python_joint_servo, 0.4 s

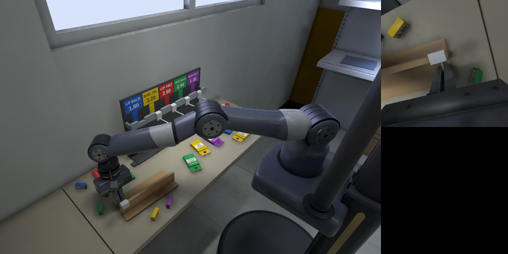R joints -50 87 12 9 87 -126, 457 536 39, -19 1 -98, 8 100 0, 4. Torso joints 541. Base. Camera -53 747 737, 54 -60 -59, -73 -68 2
arm.servo_j([-0.881, 1.520, 0.214, 0.158, 1.520, -2.202])
arm.gripper.move(0.004)
torso.move(0.541)
base.move(0.000, 0.000, 0.000)

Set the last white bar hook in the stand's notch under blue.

arm.servo_j([-0.877, 1.426, 0.263, 0.154, 1.562, -2.150])
arm.gripper.move(0.000)
